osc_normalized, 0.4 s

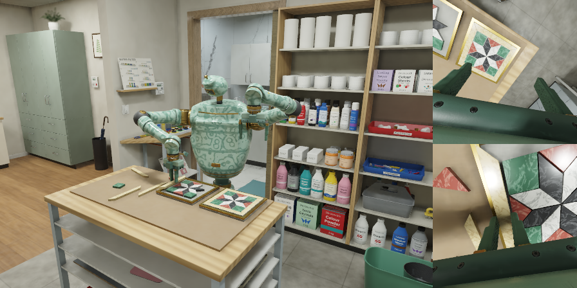R 443 -156 937, 0 0 -100, 30 96 0, 22. L 481 285 1218, 0 0 -100, 0 100 0, 110. Base. Camera 1872 508 1555, -93 -27 -26, -28 96 0

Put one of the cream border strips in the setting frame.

[0.007, 0.020, -0.048, 0.000, 0.000, 0.000, 0.76, 0.000, 0.000, 0.000, 0.000, 0.000, 0.000, -1.00, 0.000, 0.000, 0.000]
